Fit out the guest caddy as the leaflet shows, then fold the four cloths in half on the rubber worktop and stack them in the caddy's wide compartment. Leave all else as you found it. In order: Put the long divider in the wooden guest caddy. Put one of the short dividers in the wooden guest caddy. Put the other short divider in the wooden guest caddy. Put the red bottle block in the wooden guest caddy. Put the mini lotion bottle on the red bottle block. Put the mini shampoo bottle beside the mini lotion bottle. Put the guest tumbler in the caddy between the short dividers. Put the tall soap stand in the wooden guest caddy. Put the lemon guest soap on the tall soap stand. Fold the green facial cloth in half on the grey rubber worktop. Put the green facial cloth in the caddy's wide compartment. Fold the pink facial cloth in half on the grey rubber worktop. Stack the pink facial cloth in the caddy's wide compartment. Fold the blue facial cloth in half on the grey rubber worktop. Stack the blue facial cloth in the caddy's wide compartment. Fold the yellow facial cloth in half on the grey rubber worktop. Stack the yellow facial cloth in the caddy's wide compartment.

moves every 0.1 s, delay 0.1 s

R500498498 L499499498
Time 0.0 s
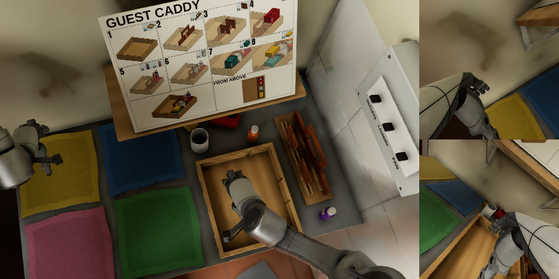C570 R519776304500600500468500595103t509490633i525612635m507613635r489613631e567660237 L392747331500600500532500405104t509510633i525388635m506387635r489387631e343655255

R503497500500502500500t500503501i500499501m500499500r500499500
R507496502500505500500t500507502i500496501m500498500r500496500
R513495505500509500500t500503501i500497501m500497500r500497500
R519493508501513500500t500505501i500498500r500495500
R521492510501515500500t500512502i500496501m500496501
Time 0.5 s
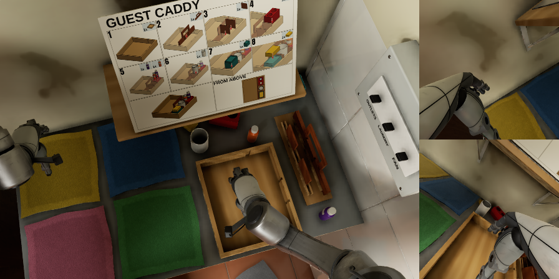C570 R524775306500600499478500597098t509495634i525607637m507610635r489610631e566659237 L392747331500600500532500405104t509510633i525388635m506387635r489387631e343655255

R521492511500516499500t500500499i500502499m500497500
R522493510500516499500t500499499i500499499m500495500r500496500
R522492510500515500500t500496498i500500499
R521492510501515500500t500501499i500497499m500496500r500495500
R521492510501516499500t500503500i500496500m500495500r500496500
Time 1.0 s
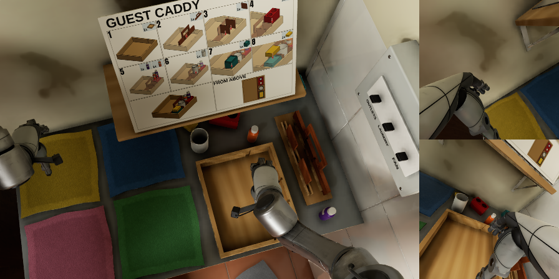C570 R536771313499600500507500600091t510498634i525606636m506605635r489604631e564654238 L392747331500600500532500405104t509510633i525388635m506387635r489387631e343655255

R522492510500516499500t501504500i500496500m500495500r500495500
R522492510500515499500t501504500i500495500m500495500r500496500e493494508
R521492510500515499500i500496500m500495500r500495500
R521492510501516499500t501504500i500496500m500495500
R518492508501514500500t501504500i500496500m500496500r500496500
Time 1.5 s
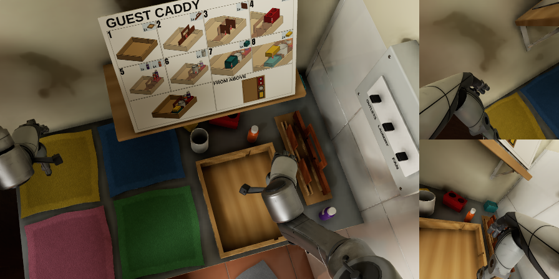C570 R548768319500600499537501593078t511503634i525599636m506597635r489597631e560651241 L392747331500600500532500405104t509510633i525388635m506387635r489387631e343654255

R513494506500510500500t501504500i500496500r500498500
R508496503500506499500t500503500i500499500
Rt500512500i500494500m500495499
Rt500501500i500499500m500499500
Rt500509500i500494500m500497500
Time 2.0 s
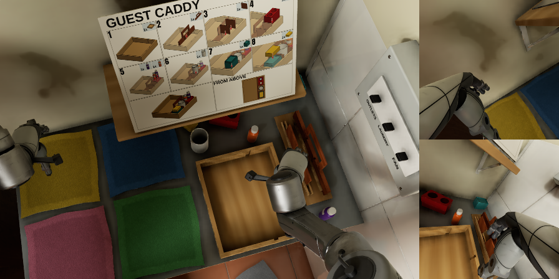C570 R553766322500600500549500587064t512512634i525593636m506592635r489595631e559650243 L392747331500600500532500405104t509510633i525388635m506387635r489387631e343654255

Rt499495500i500501500m500502501
R500498498i500501500m500502500
Rm500502500
R504496502502502500500
R514492511505505499500
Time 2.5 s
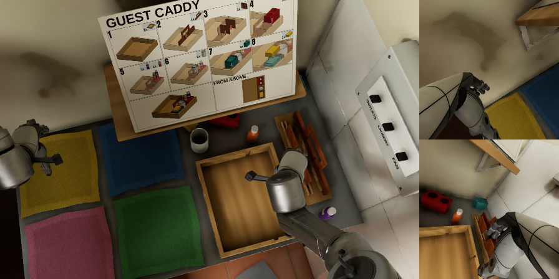C570 R554766323500600501550499587068t512508634i525593636m506594635r489595631e559650242 L392747331500600500532500405104t509510633i525388635m506387635r489387631e343654255

R528487521508510498500e514519494
R540484528511515498500e522530490 L500499499
R548486529511520498500e524539491
R550491526510523499500e524548494
R545499522507525501500e521555500
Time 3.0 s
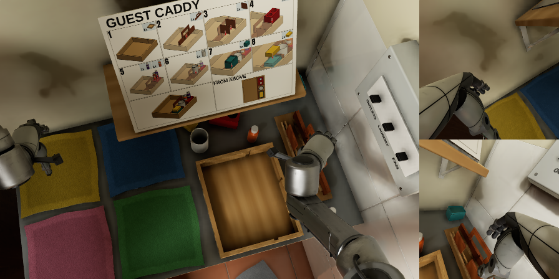C570 R577760338505598517574485566069t512508634i525593636m506594635r489595631e568665238 L393747331500600500532500405104t509510633i525388635m506387635r489387631e343655255

R534509519503524504500e514559510
R524518513499523505500e508560514
R509521511497519506500e501554519
R498521508495515507500e496544520
R492517506495510506500
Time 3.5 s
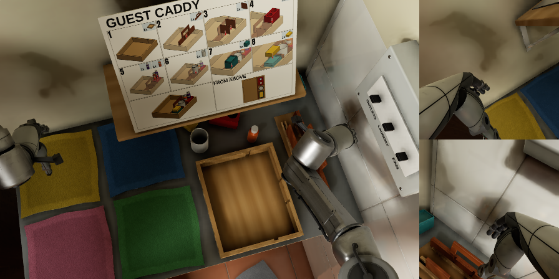C570 R587769346500599513594496533069t512508634i525593636m506594635r489595631e571690245 L392747331500600500532500405104t509510633i525388635m506387635r489387631e343655254

R492511503497506504500
R495505500498503501500
hold
hold
R500498499501500500500
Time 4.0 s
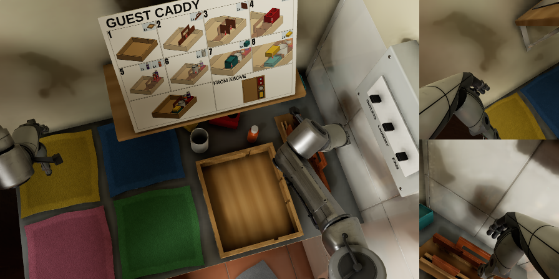C570 R585772348497600509596500528069t512508634i525593636m506594635r489595631e570696249 L392747331500600500532500405104t509510633i525388635m506387635r489387631e343655254

hold
R500500498r500498500
R500502498t500506500i500497500m500498500
R500504499t500501500i500499500r500499500
R501506500t501504500i500496500m500495500r500496500
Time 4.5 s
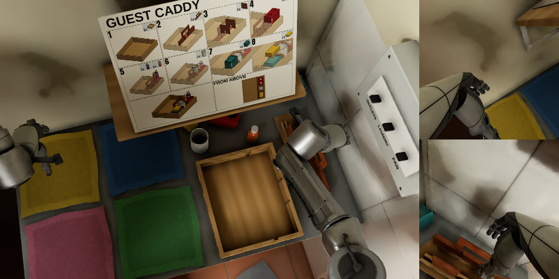C570 R585774348497599510596500528064t512511634i525592636m506592635r489593631e570697249 L392747331500600500532500405104t509510633i525388635m506387635r489387631e343655254

R501508500t501504500i500496500m500495500r500495500
R500508499500501500500t501504500i500496500m500495500r500495500
R500507499t501506500i500494500m500493500r500494500
R500507499t501507500i500492500r500495500
R499508499t502510500i500489500m500493500r500493500
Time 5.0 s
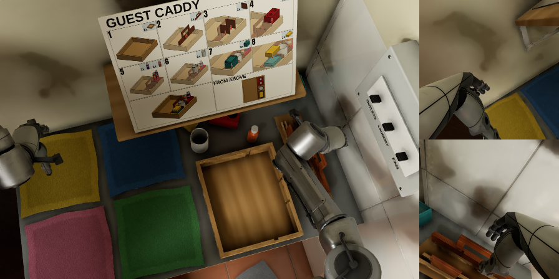C570 R586778348497599510596500527053t513516634i525586636m506585636r489586631e570700250 L392747331500600500532500405104t509510633i525388635m506387635r489387631e343655254

R499508498t502509500i500495500m500495500r500491500
R500507498t501508500i500495500m500495500r500490500
R500505498t500503500i500495500m500495500r500495500
R499503498t500503500m500495500r500496500
Ri500498500m500499500
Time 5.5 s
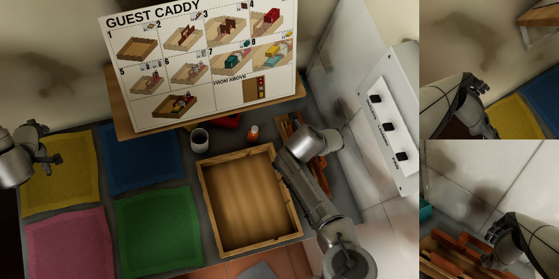C570 R586783348497599510596500527031t515527634i524574636m506576636r489575631e569704250 L392747331500600500532500405104t509510633i525388635m506387635r489387631e343655254

Rt501511498i500494499m500497499
Rt500501500i500499500m500499500
Rt500506498i500495499m500497499
Rt499495501i500502500m500499500
hold
R499497498
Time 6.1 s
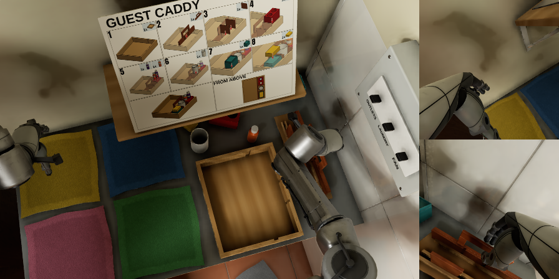C570 R586783348497599510596500527024t516532634i525571635m506573635r489573631e569704250 L392747331500600500532500405104t509510633i525388635m506387635r489387631e343655254

R499496497
hold
hold
hold
Rt501504500i500498500m500498500r500497500
Rt501506500i500496500m500496500r500495500
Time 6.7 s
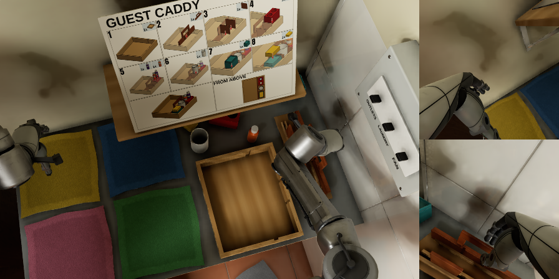C570 R586782348497599510596500527028t515529634i525572635m506573635r489573631e569703250 L392747331500600500532500405104t509510633i525388635m506387635r489387631e343655254

Rm500496500r500495500
Rt501505500i500496500m500496500r500495500
Rt501504500i500496500m500496500r500495500
Rt501504500i500496500m500496500r500495500
Rt501504500i500496500m500496500r500495500
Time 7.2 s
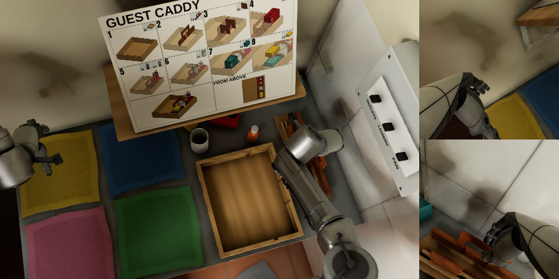C570 R586782348497599510596500527014t516537634i525566635m506567635r489565631e569703250 L392747331500600500532500405104t509510633i525388635m506387635r489387631e343655254

Rt501504500i500496500m500496500r500495500
Rt501504500i500496500m500496500r500495500
Rt501504500i500495500m500496500r500495500
Rt500499500i500495500m500496500r500500499
Ri500495500m500495500
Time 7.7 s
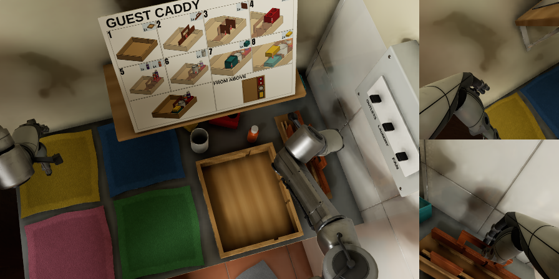C570 R586782348497599510596500527005t517540635i525561635m506561635r489560632e569703250 L392747331500600500532500405104t509510633i525388635m506387635r489387631e343655254

Rt500503499i500499500m501500500r500498499
Rt502514496i499496498m500499499r500499500
Rt503525491i498491496m500497498r500498499
Rt504532486i497484493m499492496r500496498
Rt504530487
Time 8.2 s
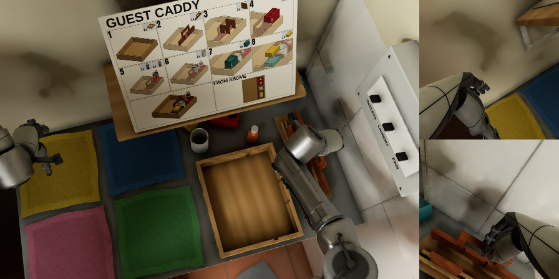C570 R586782348497599510596500527002t517542634i525560636m507560635r489560631e569703250 L392747331500600500532500405104t509510633i525388635m506387635r489387631e343655254

Rt503529487i497483492
Rt503529487
Rt503529487
Rt503529487m500491496
R499496498t503529487
R499492498t503529487
R500485498t503529487
R500478497t503529487
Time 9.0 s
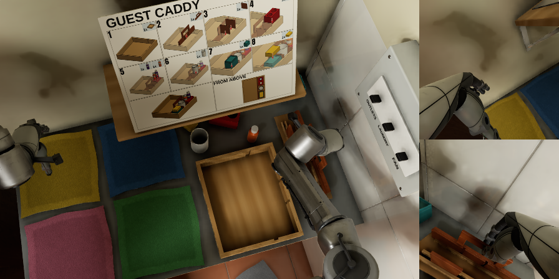C570 R586781348497599510596500527001t517542634i524559635m507560635r489560631e570703249 L392747331500600500532500405104t509510633i525388635m506387635r489387631e343655254

R500474496t503529487
R500474495t503529487
R500474495t503529487
R500474493t503529487
R499476493t503529487
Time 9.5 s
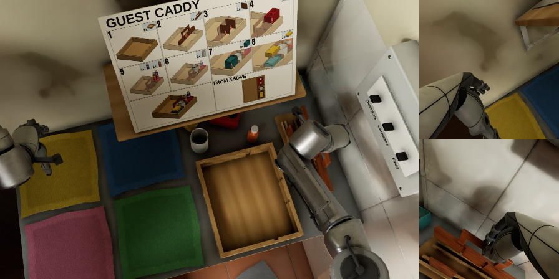C570 R586769346497599510596500527001t517542634i524560635m507559635r489559631e571693247 L392747331500600500532500405104t509510633i525388635m506387635r489387631e343655254

R499481494t502529487
R499487495t502529487
R500493496t502529487
Rt502529487
Rt502529487
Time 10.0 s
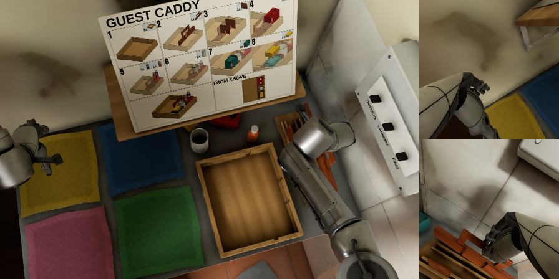C570 R586761344497599510596500527001t517542634i524560635m507559635r489559631e571686245 L392747331500600500532500405104t509510633i525388635m506387635r489387631e343655254

Rt502528487
R497496497500499500500t502528487
R493492494500495500500t502528487
R489488490500491500500t502528487
R485485486500487500500t502528487
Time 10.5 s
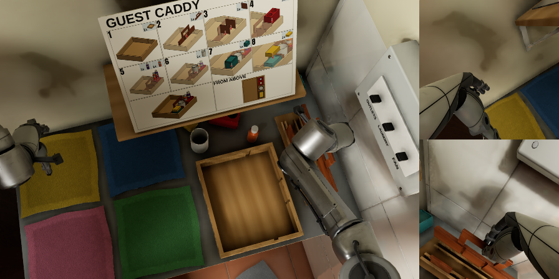C570 R583759342497599509594500534001t517542634i524560635m507559635r489559631e571680243 L392747331500600500532500405104t509510633i525388635m506387635r489387631e343655254

R481486484501484500500t502528487
R481491484500483500500t502528487
R482496485500483501500t502528487m499492495
R483498486500483501500t502528487
R483497487500483501500t501528488
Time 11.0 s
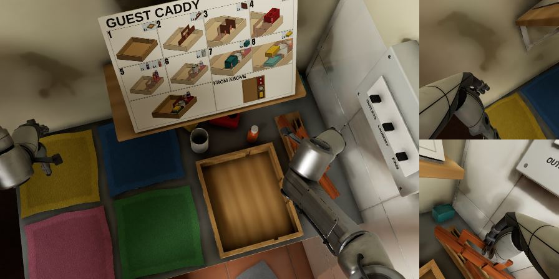C570 R574756336494599508581500559001t517542634i524560636m506559635r489559631e568663238 L392747331500600500532500405104t509510633i525388635m506387635r489387631e343655254

R483497487500483500500t501528488m500492496
R484497488500483500500t501528487
R485498488500483501500t501528487
R486498489500483501500t501528487
R486498489500483501500t501528488
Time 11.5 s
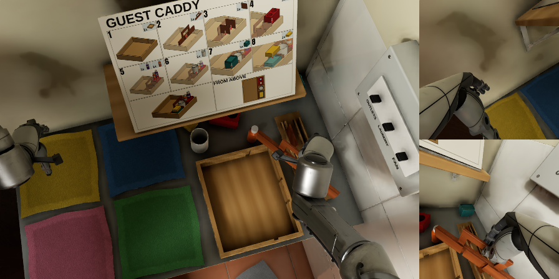C570 R565756330492600506558500582001t517542634i524560636m507559635r489559630e563652235 L392747331500600500532500405104t509510633i525388635m506387635r489387631e343655254

R487499490500483500500t501528488
R489499490501483500500t501527488
R490498491500483501500t501528487
R490499491500483501500t501528487
R489500490500484500500t501528488
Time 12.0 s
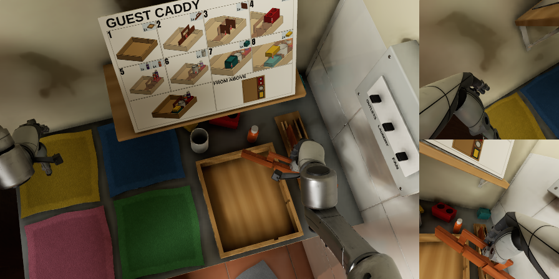C570 R559755326490599503528500596001t517542634i524560636m507559635r489559630e563649231 L392747331500600500532500405104t509510633i525388635m506387635r489387631e343655255

R489500490500484500500t501527488
R490499491500483501500t500527488
R491499492500483501500t500527488
R492500492500483500500t500527488
R492500492500483500500t500527488
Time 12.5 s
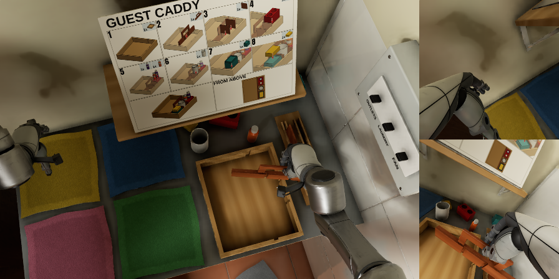C570 R553756321490599499493500600001t517542634i524560636m507559635r489559630e566652228 L392747331500600500532500405104t509510633i525388635m506387635r489387631e343655255

R492500492500483500500t500527488
R492500492500484500500t500527488
R492500493500484501500t500527488
R493500494500483501500t500527488
R494500494500483500500t500527488
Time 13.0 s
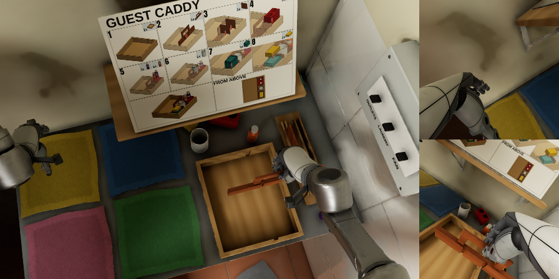C570 R549757319490599496465500594001t517542634i524560636m507559635r489559630e567654228 L392747331500600500532500405104t509510633i525388635m506387635r489387631e343655255

R495500495500483500500t500527488
R495500495500483500500t500527488
R495501495500483500500t500527488
R495500495500483500500t500527488
R495501495500484500500t500527488
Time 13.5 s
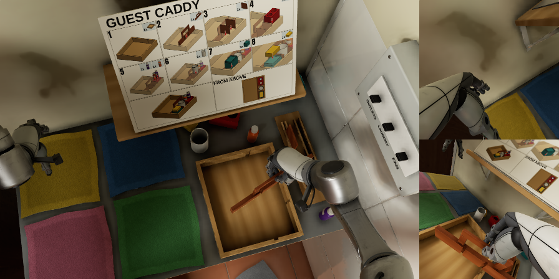C570 R547758317492599494436500577001t517542634i524560636m507559635r489559630e568657231 L392747331500600500532500405104t509510633i525388635m506387635r489387631e343655255

R495501495500484500500t500527488
R496501496500483500500t499527488
R496501496499483500500t499527488
R496501496499483500500t499527488
R496501496500483501500t499527488
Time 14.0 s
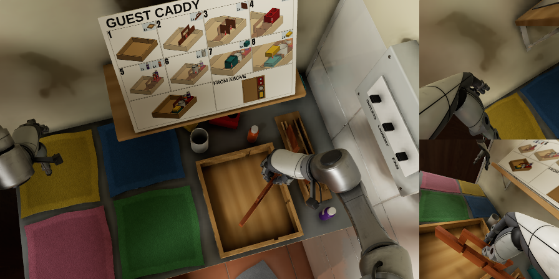C570 R545759315495599491415500553001t517542634i524560636m507559635r489559630e569663235 L392747331500600500532500405104t509510633i525388635m506387635r489387631e343655254

R496501496500484500500t499527488
R496501496500484500500t499527488
R496501496500483500500t499527488
R496502497500483500500t499527488
R496502497500483500500t499527488
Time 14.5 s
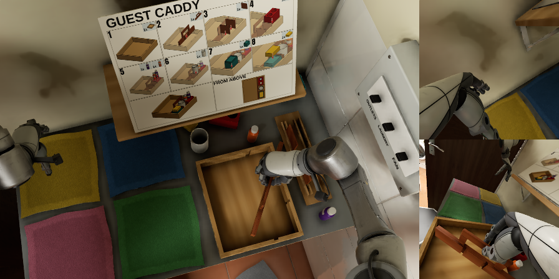C570 R543761314498599490402500520001t517542634i524560636m507559635r489559630e570673241 L392747331500600500532500405104t509510633i525388635m506387635r489387631e343655254

R497502497500483500500t499527488
R497502497500483500500t499527488
R496503497500483500500t499527488
R496504496500484500500t499527488
R497504497500485500500t499527488e496513513
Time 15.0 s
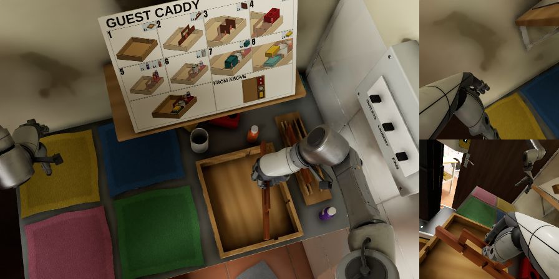C570 R542764313501599490401500488001t517542634i524560636m507559635r489559630e570681246 L392747331500600500532500405104t509510633i525388635m506387635r489387631e343655254

R498503497500488499500t498527488
R498501498500492499500t498527488
R498500498499496500500t498527488
Rt498527488
Rt498527488
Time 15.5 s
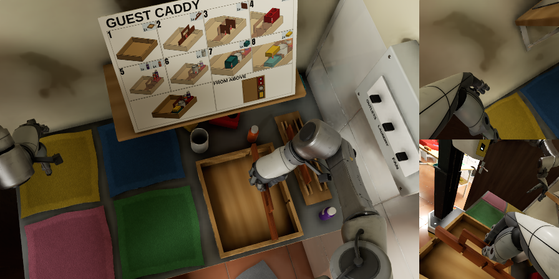C570 R541765312502599489403500474001t517542634i524560636m507559635r489558630e569684249 L392747331500600500532500405104t509510633i525388635m506387635r489387631e343654255

Rt498527488
Rt498527488
R499500499500499500500t498527488
R499502499500498500500t498527488
R499504499500498500500t498527488
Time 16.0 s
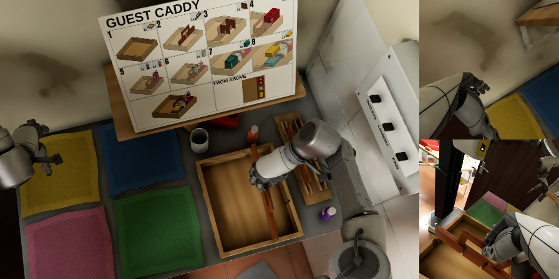C570 R541766312503599489404500473001t517542634i524560636m507559635r489558630e569684250 L392747331500600500532500405104t509510633i525388635m506387635r489387631e343654255

R499505499500497499500t498527488
R500505499499497499500t498527488
R500504499499497500500t498527488
R499503499500497500500t498527488
R499501498t497527488
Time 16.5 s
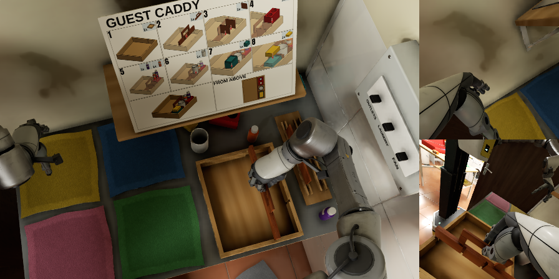C570 R541769313504599488405500468001t517542634i524560636m507559635r489559630e568688252 L392747331500600500532500405104t509510633i525388635m506387635r489387631e343654255

R499499498t497527488
Rt497527488
Rt497527488
Rt497526488
Rt497526488
Rt497526488
R499499498t497527488
R499500498t497527488
R499500498t497527488
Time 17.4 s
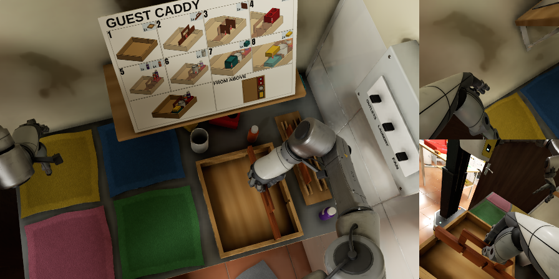C570 R541770313504599489405500467001t517542634i524560635m507559635r489558630e568688252 L392747331500600500532500405104t509510633i525388635m506387635r489387631e343654255

R499501498t497527488
R499502498t497527488
R499503499t497526488
R500504499t497526488
R500504498t496526488
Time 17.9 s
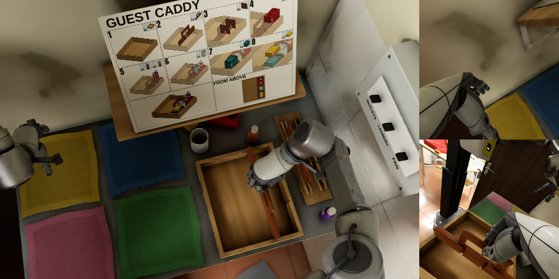C570 R541772313504599488405500467001t517542634i524560635m507559635r489558630e568689253 L392747331500600500532500405104t509510633i525388635m506387635r489387631e343654255

R499502498t496526489
Rt496527489
Rt496527489
Rt496527489
Rt496527488
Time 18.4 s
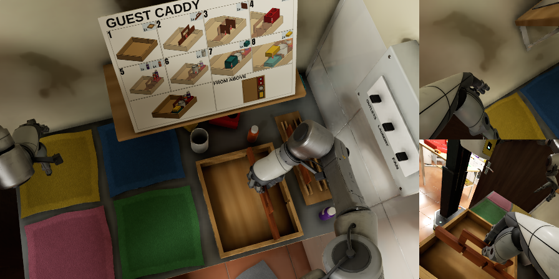C570 R541773313504599489405500467001t517542634i524560635m507559635r489558630e568690253 L392747331500600500532500405104t509510633i525388635m506387635r489387631e343654255

R499499499t496527488
R499501499t496527488
R500503498t496527488
R500505498t496527488
R499506498t496527488
R499506498t496527488
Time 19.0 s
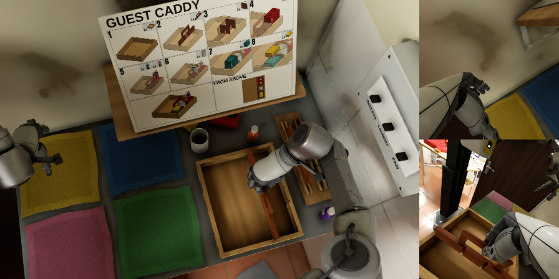C570 R541775313504599488405500468001t517542634i524560635m507559635r489558630e568691253 L392747331500600500532500405104t509510633i525388635m506387635r489387631e343654255

R499506498t496526488
R499507499t496526488
R499507499t496526488
R499506498t496526489m499493497
R500505498t495526489
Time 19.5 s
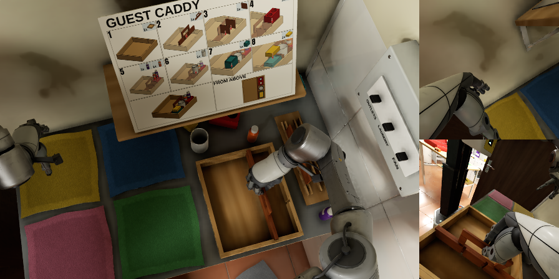C570 R541780313504599488405500467001t517542634i524560635m507559635r489558630e567694254 L392747331500600500532500405104t509510633i525388635m506387635r489387631e343654255

R500504498t495526489
R499502499t495526489
R499500499t495527489
Rt495526489
Rt495527489
Rt495527489
Rt495527489
Rt497522491i498485494m500494497r500498499
Rt498510497i500494498m500497499r500499500
Rt500499500i500501500m500501500r500501500
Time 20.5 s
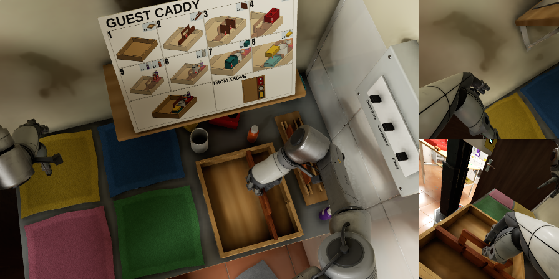C570 R541782313504599489405500467002t517542634i524560636m506559635r489558630e567695255 L392747331500600500532500405104t509510633i525388635m506387635r489387631e343654255

hold
R499500498i499501500m500501500r500501500
Rt500500499m500501500r500501500
Rt500498500i500502500m500503500r500503500
Rt499494500i500506500m500506500r500506500
Rt498490499i501510499m500509500r500510500
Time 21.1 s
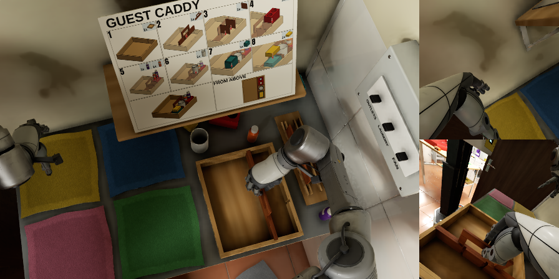C570 R541782313504599489405500467006t517539634i524562636m506561635r489560630e567695254 L392747331500600500532500405104t509510633i525388635m506387635r489387631e343654255

Rt498490499i501511499m500511500r500510501
Rt499493500i501507500m501507500r500509501
hold
hold
hold
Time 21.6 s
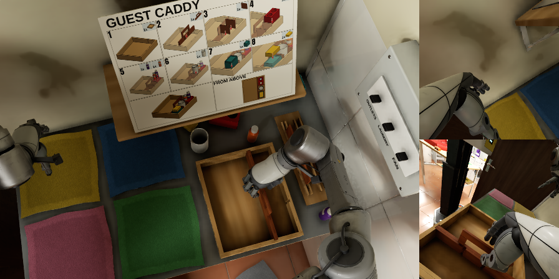C570 R541782313504599489405500467029t515528634i525574635m507573635r489573631e567695254 L392747331500600500532500405104t509510633i525388635m506387635r489387631e343654255

R500488499m500501500
R500478499500501500500
R500477498500504500500
R500481499500508500500
R501486500499513500500
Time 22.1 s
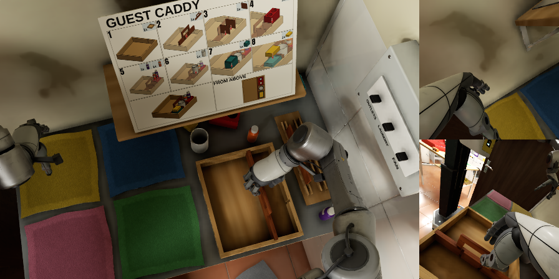C570 R541775313504599488405500470030t515527634i525574635m507574635r489574631e568691253 L392747331500600500532500405104t509510633i525388635m506387635r489387631e343654255

R503490502499517500500
R504493503500518500500
R505495503500518500500
R505495503500518500500
R505497503500518500500
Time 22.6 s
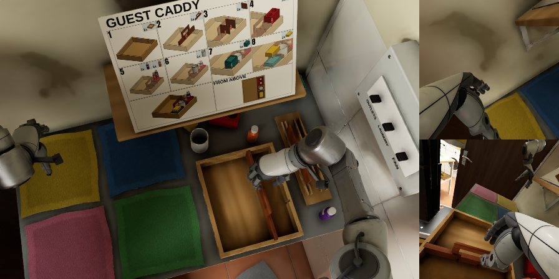C570 R544770315500599486400500503030t515527634i525574635m507574635r489574631e570684247 L392747331500600500532500405104t509510633i525388635m506387635r489387631e343654255

R505498503500518500500
R504499502500518500500
R505498502500518500500
R505498502500517501500
R505499502500517500500
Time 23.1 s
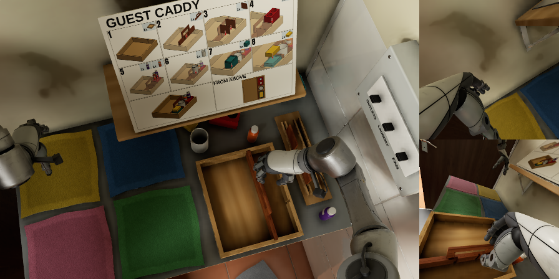C570 R546770317494599486407500537030t515527634i525574635m507574635r489574631e571678242 L392747331500600500532500405104t509510633i525388635m506387635r489387631e343655255

R504499502500518500500
R504499502500518500500
R504499503501518500500
R505498503501518500500
R505498502500517501500
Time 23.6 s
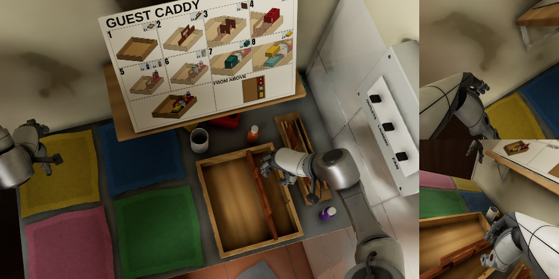C570 R549770319490599488423500564030t515527634i525574635m507574635r489574631e571673239 L392747331500600500532500405104t509510633i525388635m506387635r489387631e343655255

R505499502500517501500
R504499503500518500500
R504498503500518500500
R505498502500517500500
R505499502500517500500
